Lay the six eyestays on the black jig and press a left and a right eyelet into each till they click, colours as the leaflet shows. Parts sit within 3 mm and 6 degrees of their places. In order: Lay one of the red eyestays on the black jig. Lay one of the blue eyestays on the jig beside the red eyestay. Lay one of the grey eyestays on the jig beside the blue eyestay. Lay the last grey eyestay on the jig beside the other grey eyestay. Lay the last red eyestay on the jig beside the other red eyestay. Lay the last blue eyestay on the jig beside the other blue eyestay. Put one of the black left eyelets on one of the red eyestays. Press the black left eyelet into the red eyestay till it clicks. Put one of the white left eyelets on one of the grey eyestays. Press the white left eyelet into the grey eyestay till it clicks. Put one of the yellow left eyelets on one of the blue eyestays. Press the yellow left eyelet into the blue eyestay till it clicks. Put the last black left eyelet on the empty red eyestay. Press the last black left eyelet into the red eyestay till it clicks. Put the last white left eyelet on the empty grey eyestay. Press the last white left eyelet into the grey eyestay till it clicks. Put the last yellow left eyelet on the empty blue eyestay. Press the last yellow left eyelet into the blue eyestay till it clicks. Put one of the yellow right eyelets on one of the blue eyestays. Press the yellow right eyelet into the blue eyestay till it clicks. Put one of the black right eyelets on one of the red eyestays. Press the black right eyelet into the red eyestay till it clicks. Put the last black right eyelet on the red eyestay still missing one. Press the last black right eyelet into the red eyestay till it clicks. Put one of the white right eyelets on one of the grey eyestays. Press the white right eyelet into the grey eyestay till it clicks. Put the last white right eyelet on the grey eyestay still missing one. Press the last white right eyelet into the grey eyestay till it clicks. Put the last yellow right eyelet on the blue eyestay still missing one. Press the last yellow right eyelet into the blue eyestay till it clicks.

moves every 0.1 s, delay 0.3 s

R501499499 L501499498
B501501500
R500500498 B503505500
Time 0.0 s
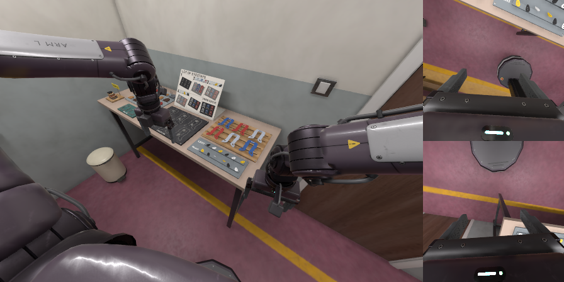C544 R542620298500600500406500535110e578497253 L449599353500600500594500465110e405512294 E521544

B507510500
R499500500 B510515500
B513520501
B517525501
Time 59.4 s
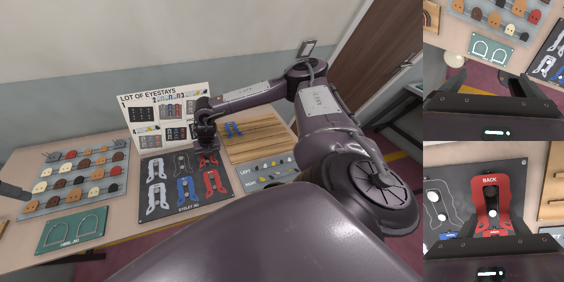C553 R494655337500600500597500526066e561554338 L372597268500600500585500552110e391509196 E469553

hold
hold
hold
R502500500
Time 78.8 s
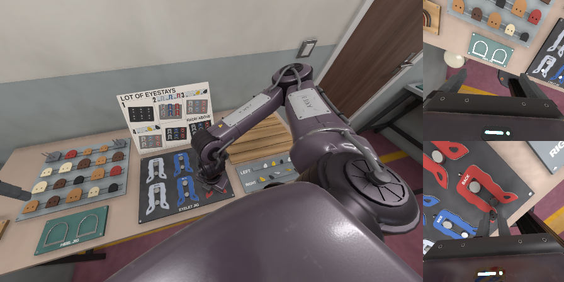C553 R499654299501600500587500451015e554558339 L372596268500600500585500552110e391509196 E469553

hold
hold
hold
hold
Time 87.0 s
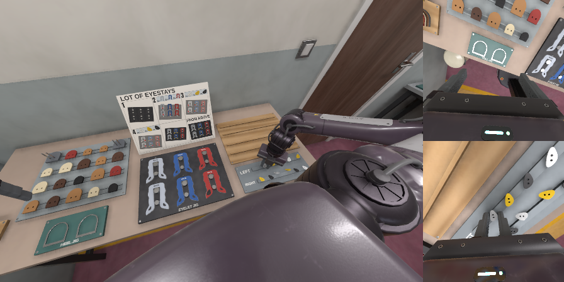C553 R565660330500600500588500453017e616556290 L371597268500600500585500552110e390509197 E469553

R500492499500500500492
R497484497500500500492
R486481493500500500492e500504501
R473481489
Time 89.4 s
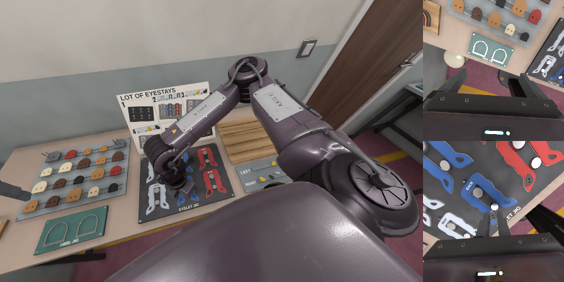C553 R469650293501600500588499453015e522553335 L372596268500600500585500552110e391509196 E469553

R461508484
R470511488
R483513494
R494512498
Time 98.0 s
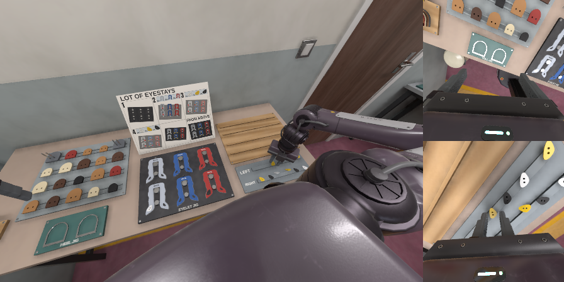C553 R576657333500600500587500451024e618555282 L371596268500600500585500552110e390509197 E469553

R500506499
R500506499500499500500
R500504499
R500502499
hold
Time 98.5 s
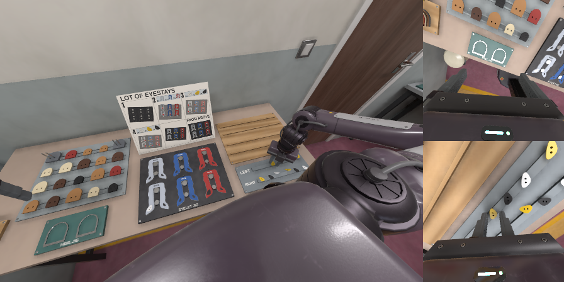C553 R576658333500600500588500452024e618555283 L371596268500600500585500552110e390509197 E469553

hold
R500500499500500500497
R500500499500500500496
hold
hold
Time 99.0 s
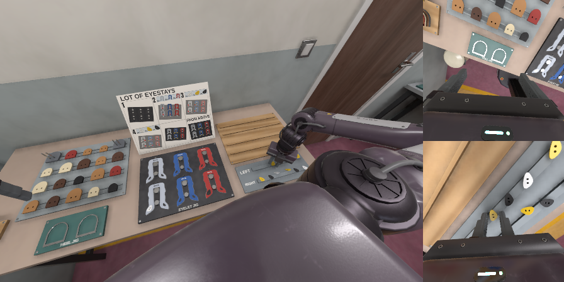C553 R575660333500600500588500453024e618555284 L371596268500600500585500552110e390509197 E469553

R500499499500500500497
hold
R500499499500500500497
hold
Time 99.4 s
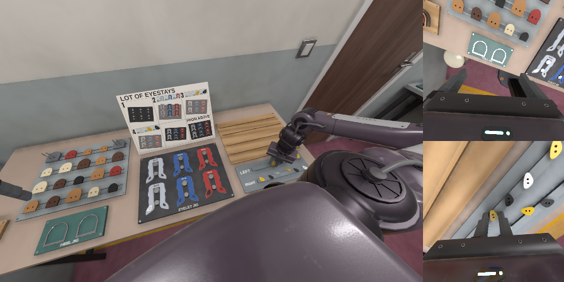C553 R575660333500600500588500453020e618555284 L371596268500600500585500552110e390509197 E469553

hold
hold
R500492498500500500492
R497485497500500500492e503503493
R488481494501500500492
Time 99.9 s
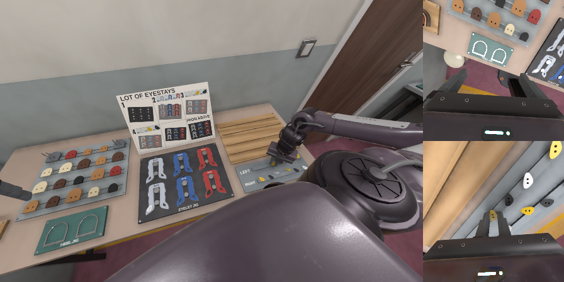C553 R575660333500600500588500453015e618555284 L371596268500600500585500552110e390509197 E469553

R477481490
R465486485
R456492483
R452497481
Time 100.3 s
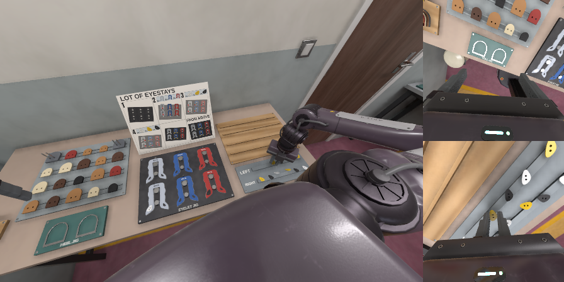C553 R573655332500600500588500453015e618555281 L371596268500600500585500552110e390509197 E469553

R452499481
R452499480
R453499480
R453499480
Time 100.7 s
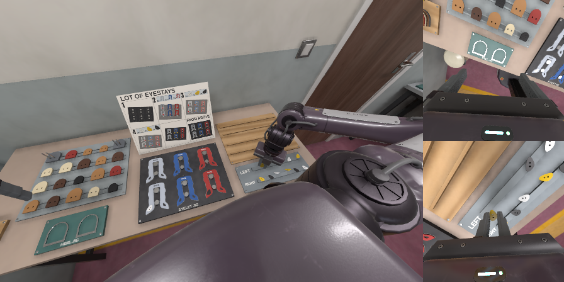C553 R555651325500600501588500453015e615555292 L371596268500600500585500552110e390509197 E469553

R452499480e453502552
R452500480
R452499481
R452500480e436503537
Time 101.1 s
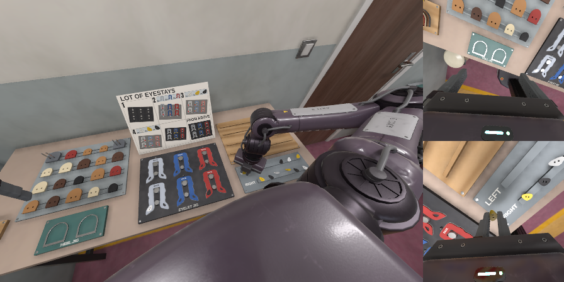C553 R534650316500600500588500453015e602557313 L371596268500600500585500552110e390509197 E469553

R452499480e431497530
R452499480e428489523
R453499480e429488514
R453499480e432487505
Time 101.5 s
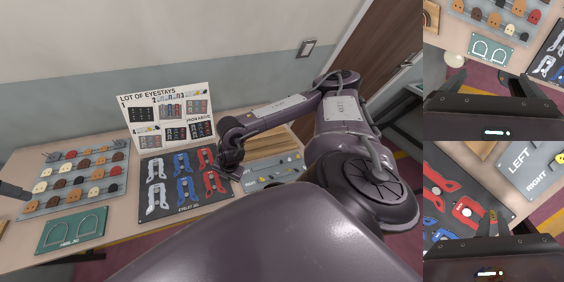C553 R512651307501600500588500453015e576558333 L372597268500600500585500552110e390509196 E469553

R453500481e437490499
R454501481e444499494
R456504481e451506491
R464509485e460508490
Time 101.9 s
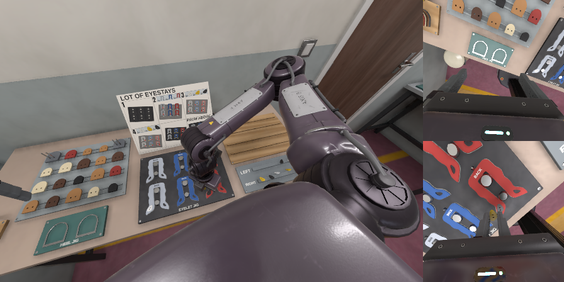C553 R491650299501600500588499453015e545553339 L372596268500600500585500552110e391509196 E469553

R473512489
R485513493
R494512497
hold
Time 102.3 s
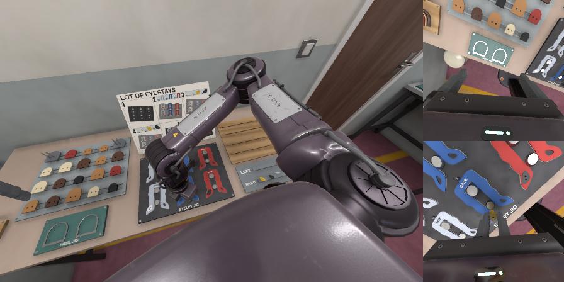C553 R472652291501600500588499453015e522554335 L372596268500600500585500552110e391509196 E469553

R501501500
hold
hold
hold
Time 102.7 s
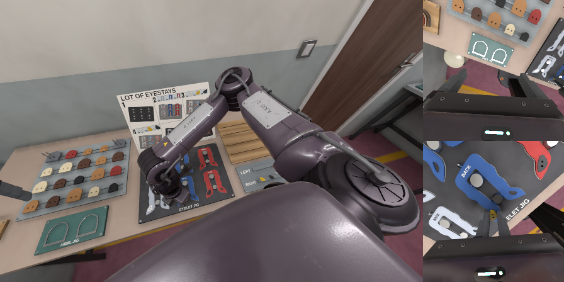C553 R467658289500600500588500453015e517558333 L372597268500600500585500552110e391509196 E469553

hold
R503500500
hold
hold
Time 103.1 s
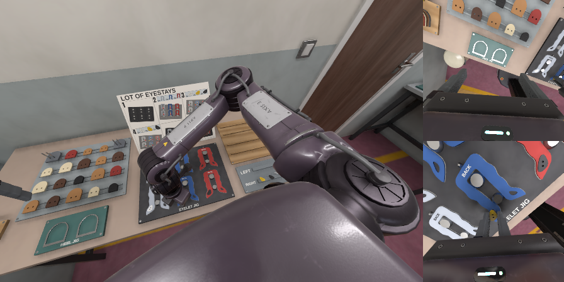C553 R467658290500600500588500453015e517558333 L372597268500600500585500552110e391509196 E469553

hold
R502501500
R503504499
R502505499
R501504500
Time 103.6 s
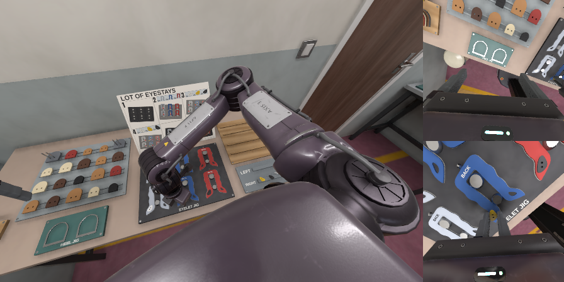C553 R467658290500600500588500453015e517558334 L372596268500600500585500552110e391509196 E469553

R501503500
R502502499
R502501499
hold
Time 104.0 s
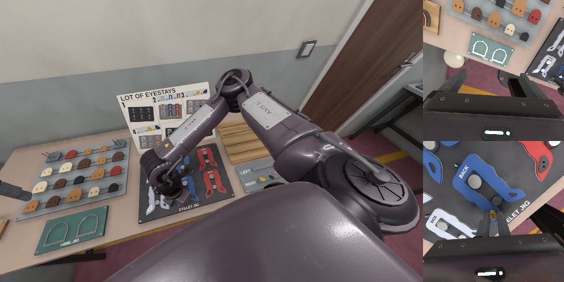C553 R468660290500600500588500453015e517559333 L372596268500600500585500552110e391509196 E469553

R501500500500499500500
hold
hold
R502500500500500500510
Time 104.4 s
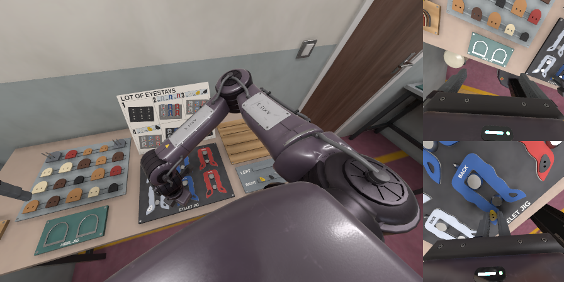C553 R468660290500600500588500453015e517559333 L372597268500600500585500552110e391509196 E469553

R502500500500500500506
hold
hold
hold
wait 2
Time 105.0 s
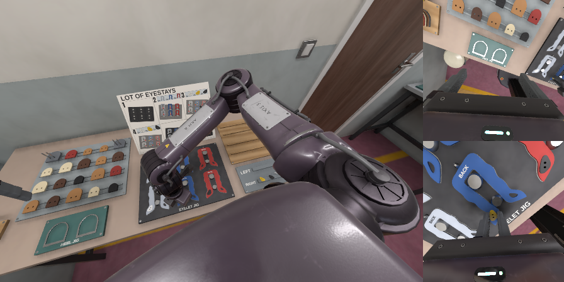C553 R468660290500600500588500453017e517559334 L372597268500600500585500552110e391509196 E469553

R501496499
R501493499500500500479
R501494500
hold
hold
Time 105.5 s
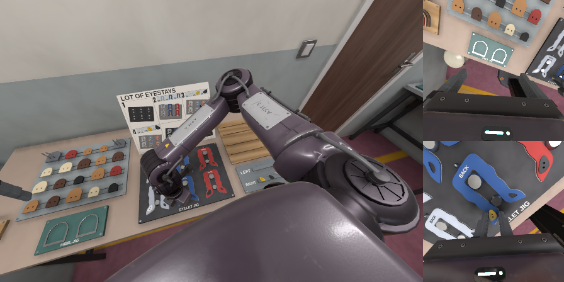C553 R468659290500600500589500453014e517559333 L372597268500600500585500552110e391509196 E469553

R501500499
R501502499
R501504500
R501505500
R502506499
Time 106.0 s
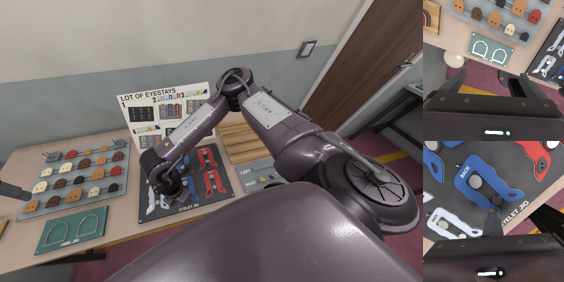C553 R468658290500600500589500453000e517558334 L372596268500600500585500552110e391509196 E469553

R502508499
R502510499
hold
hold
